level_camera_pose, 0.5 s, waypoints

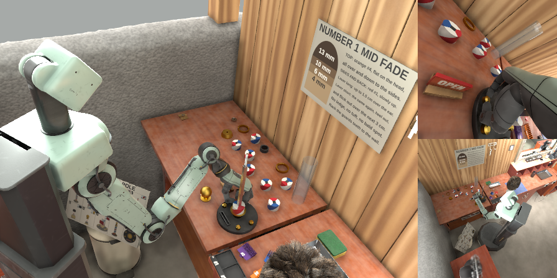R 166 1062 876, 1 95 -30, 100 -1 1, 4, tips 22 38 128, 24 69 130, 8 53 76, -14 51 67. Base. Camera 1836, 3 64 77, 100 -5 0
R541765469501595470600499501004t500500500i500500500m500500500r500500500 B500500500

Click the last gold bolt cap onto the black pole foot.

R541764469500595469600500501003t500499500
